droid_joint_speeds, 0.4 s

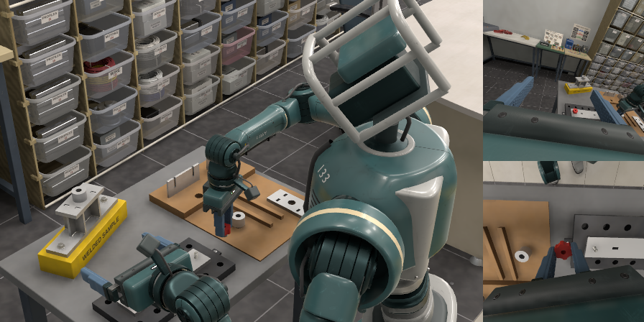R joints 68 44 -80 116 -107 92 -102, 389 -156 80, 0 0 -100, 13 99 0, 29. L joints 7 34 43 140 -100 81 -5, 395 317 363, 87 -46 -18, -46 -89 3, 110. Torso joints 420. Base. Camera -78 1122 1124, 27 -80 -54, -95 -31 0

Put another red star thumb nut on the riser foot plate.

[0.16, -0.41, -0.11, -0.41, 0.05, -0.03, -1.33, 0.99, 0.00, 0.00, 0.00, 0.00, 0.00, 0.00, 0.00, 0.00, 0.000, 0.000, 0.000, 0.000]
